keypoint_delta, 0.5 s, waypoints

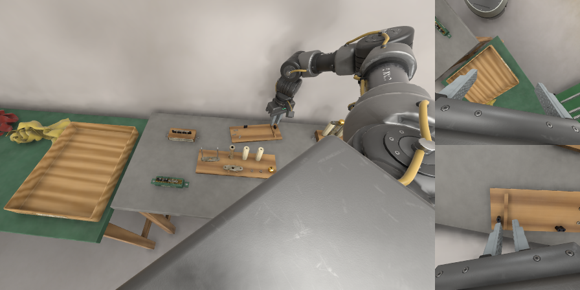R 275 632 579, 0 100 0, -94 0 -35, 19. L -573 256 83, 0 100 0, -82 0 -57, 110. Head -35 55. Camera 700, 0 82 57, 100 0 0

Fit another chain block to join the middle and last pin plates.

R519524511501500496499500502 L500500500499500499499500500
